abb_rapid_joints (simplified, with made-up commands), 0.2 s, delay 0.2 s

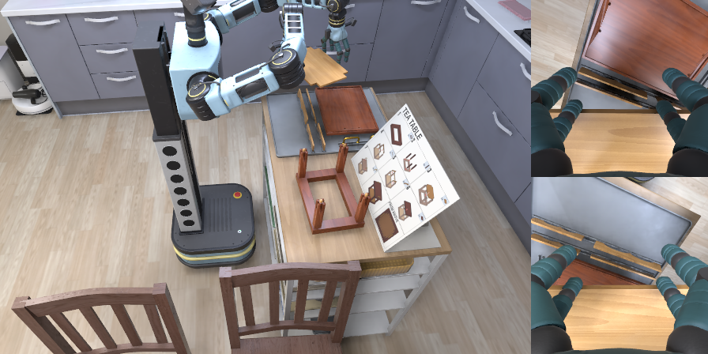R joints 112 7 -89 90 -67 94 151, 386 62 255, -1 -1 -100, -40 92 -1, 79, tips 19 -48 131, 19 47 131, -19 48 131, -19 -48 131. L joints 109 23 -96 66 -81 96 -24, 585 148 257, 10 4 -99, 40 -92 0, 80, tips 19 48 131, 19 -48 131, -19 -48 131, -19 48 131. Torso joints 677. Base. Camera 182 -1200 1076, 6 66 -75, 100 -9 0
T_ROB_R: MoveAbsJ [112.4,7.0,-89.3,90.4,-67.4,93.5,150.9], v10, fine, tool0;
T_ROB_R: g_MoveTo 79.4;
T_ROB_R: Set_thumb [18.5,-48.2,130.9];
T_ROB_R: Set_index [18.6,47.4,131.4];
T_ROB_R: Set_middle [-18.6,47.8,131.0];
T_ROB_R: Set_ring [-18.6,-48.4,131.0];
T_ROB_L: MoveAbsJ [109.0,23.1,-96.0,66.0,-80.6,95.8,-24.3], v10, fine, tool0;
T_ROB_L: g_MoveTo 79.8;
T_ROB_L: Set_thumb [18.6,48.1,131.3];
T_ROB_L: Set_index [18.6,-47.9,131.1];
T_ROB_L: Set_middle [-18.6,-48.0,130.9];
T_ROB_L: Set_ring [-18.6,48.1,130.6];
Set_torso [676.9];
Set_base [0.0,0.0,0.0];

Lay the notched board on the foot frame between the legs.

T_ROB_R: MoveAbsJ [112.4,5.8,-89.5,88.4,-67.9,93.4,150.4], v300, fine, tool0;
T_ROB_R: g_MoveTo 79.6;
T_ROB_R: Set_thumb [18.5,-48.2,131.3];
T_ROB_R: Set_index [18.6,47.6,131.4];
T_ROB_R: Set_middle [-18.6,48.1,130.9];
T_ROB_R: Set_ring [-18.6,-48.2,131.4];
T_ROB_L: MoveAbsJ [108.9,23.8,-95.8,66.9,-80.1,95.9,-24.2], v300, fine, tool0;
T_ROB_L: g_MoveTo 80.2;
T_ROB_L: Set_thumb [18.6,48.2,131.2];
T_ROB_L: Set_index [18.6,-48.2,131.1];
T_ROB_L: Set_middle [-18.6,-47.8,130.7];
T_ROB_L: Set_ring [-18.6,48.1,130.9];
Set_base [-33.7,-95.5,-1.4];
